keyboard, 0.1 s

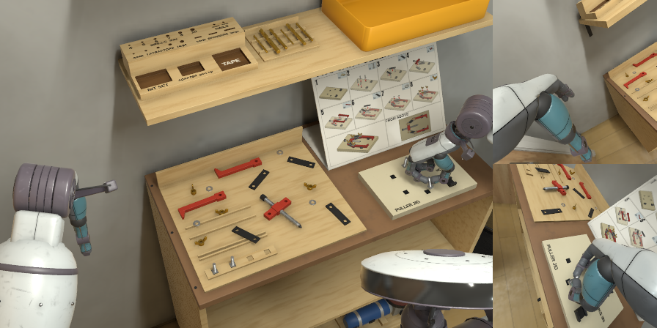R 477 1140 1020, 23 97 -9, -87 25 43, 0, tips 24 44 133, 27 68 135, 9 55 81. L -358 878 694, 0 100 0, 40 0 -92, 119, tips 22 14 152, 30 -130 154, 6 -130 154. Base. Camera 1195, -1 72 69, 100 2 0

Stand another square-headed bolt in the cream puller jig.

R> f6 w1 l1
